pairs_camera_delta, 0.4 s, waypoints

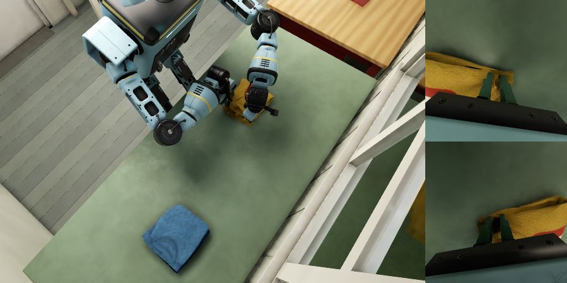R 73 -186 1321, 24 36 90, 60 -78 16, 16. L 179 -111 1287, 3 29 96, -61 76 -21, 17. Base. Camera 1180, -3 -37 -93

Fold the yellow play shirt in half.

R: position x=+2 y=+0 z=+3 rotation rx=-0.2 ry=-0.6 rz=+0.3 grip=-7 | L: position x=+3 y=-1 z=+6 rotation rx=-0.3 ry=-0.5 rz=+0.1 grip=-7 | base forward=+0 left=+0 turn_left=+0.0
